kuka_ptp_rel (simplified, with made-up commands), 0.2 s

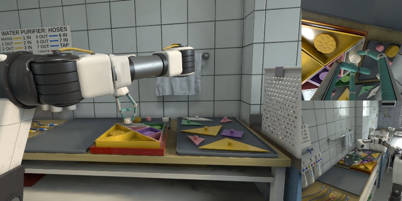R joints 104 51 -94 104 -97 88 -106, 565 -211 80, 22 -8 -97, 90 -36 24, 60, tips 0 53 155, 24 15 200, -23 16 200. Torso joints 306. Base. Camera -361 -464 324, 98 13 -15, 12 -99 -4

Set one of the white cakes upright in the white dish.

PTP_REL {A1 -0.63, A2 0.05, A3 -0.25, A4 0.24, A5 -0.57, A6 -0.60, A7 0.29}
GRIP(44.8)
